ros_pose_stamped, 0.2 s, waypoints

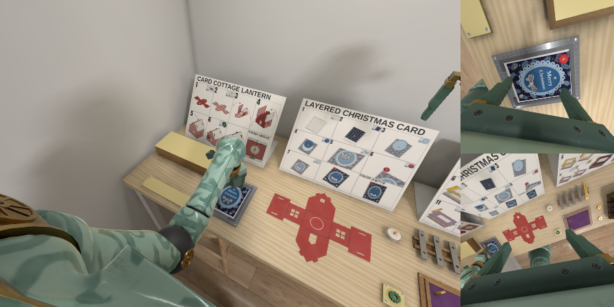R 604 -215 418, 0 0 -100, -17 -99 0, 110. L 457 236 49, -3 1 -100, 90 -43 -3, 96. Base. Head 29 46. Camera 106 39 660, 61 33 -72, 48 -88 0
right_pose: {position: {x: 0.6042, y: -0.2151, z: 0.4178}, orientation: {x: 0.997, y: -0.083, z: 0.000, w: 0.000}}
right_gripper: {position: 0.1100}
left_pose: {position: {x: 0.4572, y: 0.2358, z: 0.0494}, orientation: {x: -0.846, y: -0.534, z: 0.010, w: 0.012}}
left_gripper: {position: 0.0958}
base: {forward: 0.0000, left: 0.0000, turn_left: 0.000}
head: {pan: 0.500, tilt: 0.799}

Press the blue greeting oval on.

right_pose: {position: {x: 0.6042, y: -0.2153, z: 0.4177}, orientation: {x: 0.997, y: -0.083, z: 0.000, w: 0.000}}
left_pose: {position: {x: 0.4590, y: 0.2355, z: 0.0474}, orientation: {x: -0.803, y: -0.596, z: 0.011, w: 0.011}}
